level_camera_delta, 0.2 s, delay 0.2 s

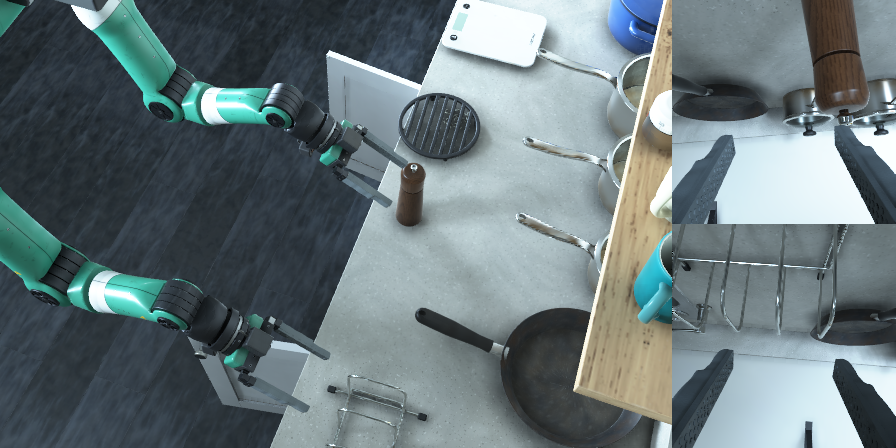R -72 1161 397, 79 54 -30, 36 0 93, 80. L 70 1162 770, 79 54 -30, 36 0 93, 80. Base. Camera 1358, -2 86 51, 100 3 0

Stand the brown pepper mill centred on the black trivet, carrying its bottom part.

L490513511500498500500
